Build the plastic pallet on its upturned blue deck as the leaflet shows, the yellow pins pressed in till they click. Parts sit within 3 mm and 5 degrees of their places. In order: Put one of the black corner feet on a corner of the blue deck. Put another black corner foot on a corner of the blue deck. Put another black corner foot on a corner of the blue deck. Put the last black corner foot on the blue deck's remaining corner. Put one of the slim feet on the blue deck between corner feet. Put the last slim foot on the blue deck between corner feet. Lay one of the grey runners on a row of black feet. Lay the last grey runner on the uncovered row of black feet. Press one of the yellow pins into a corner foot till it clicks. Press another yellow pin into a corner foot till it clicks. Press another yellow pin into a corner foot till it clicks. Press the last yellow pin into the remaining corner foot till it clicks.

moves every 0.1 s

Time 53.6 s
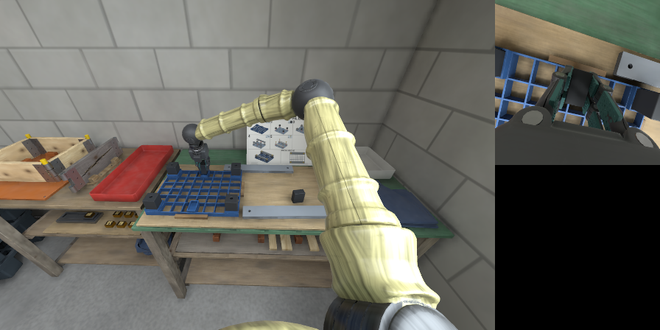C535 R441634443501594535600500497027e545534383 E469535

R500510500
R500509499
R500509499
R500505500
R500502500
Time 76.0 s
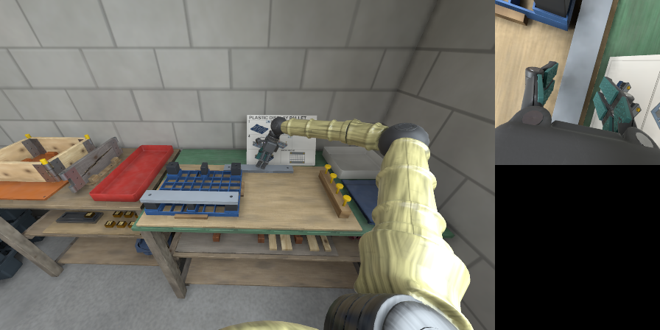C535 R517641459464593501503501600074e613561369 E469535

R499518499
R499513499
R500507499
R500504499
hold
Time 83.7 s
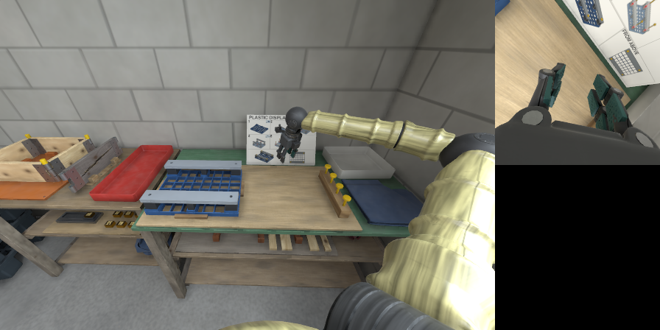C535 R549616439500595532588484545052e642560344 E469535

R556497497495516502500
R557496497492516502500
R556497497490516502500
R553497497489515502500
R553496496488515503500e507517491
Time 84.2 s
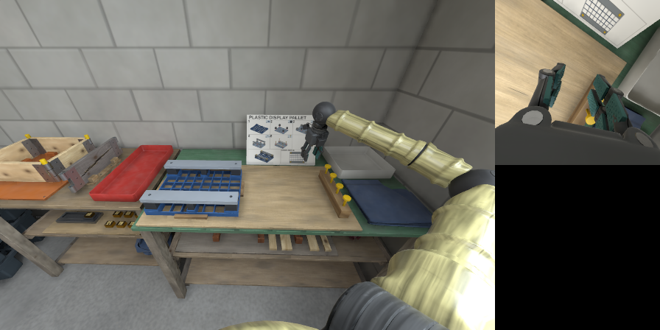C535 R579615438503598518598494520052e650579334 E469535

R552495495488515503500e505513493
R549496495489514502500e505509493
R536504496491511501500e503509494
R521508497494507500500e502506496
R508505497
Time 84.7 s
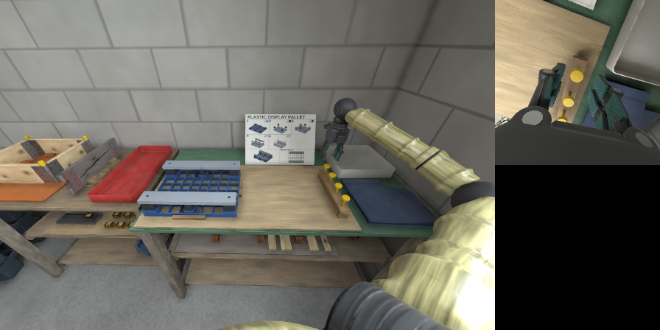C536 R598617435499600500600501498052e649586329 E469535

R499500497499501499500
R495496496
hold
R494498496
R494507496
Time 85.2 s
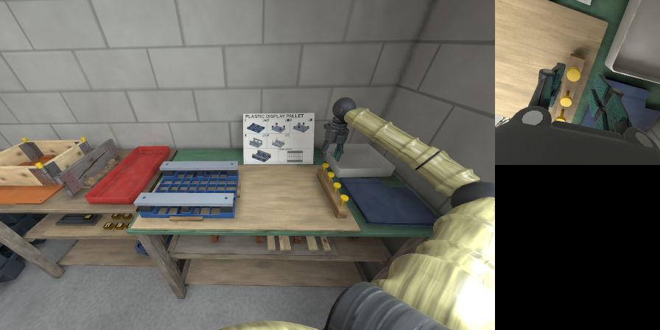C536 R595618432500600500600500497052e645586326 E469535

R493517496
R495522497
R498519499
R500513499
R500507499
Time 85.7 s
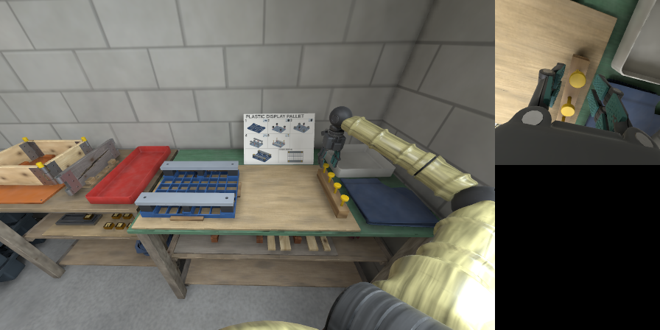C536 R595627432500600500600500497052e647588325 E469535

R499504500
hold
hold
R500500500500500500469
hold
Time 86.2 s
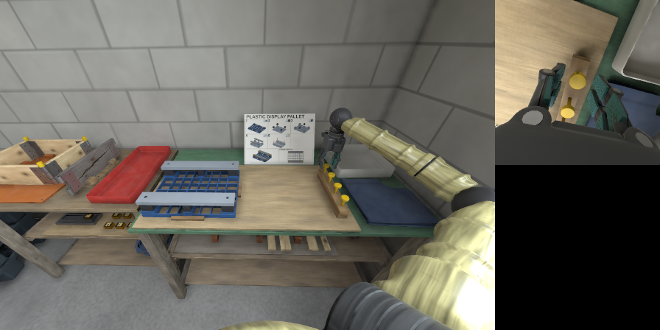C536 R596627432500600500600500497051e648589326 E469535

hold
hold
hold
hold
R499501499500500500494
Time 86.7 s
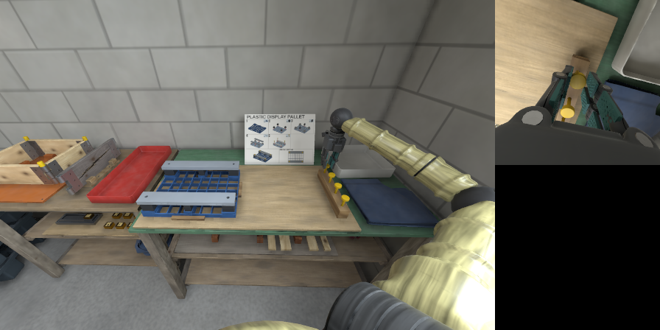C536 R597627433500600500600500497026e649589327 E469535

hold
hold
hold
hold
hold
R500490499
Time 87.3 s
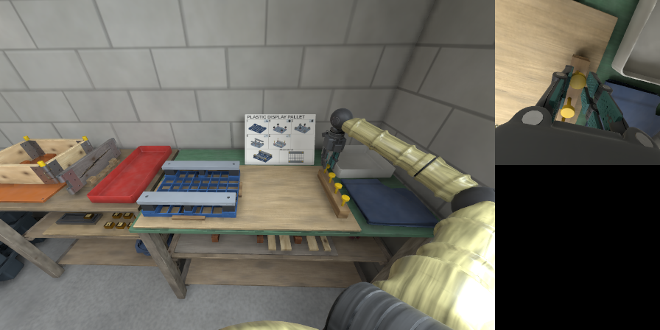C536 R597627433500600500600500497026e649589327 E469535

R500479499
R499471499
R496471499
R482475501504500499500
R466480502510500499500
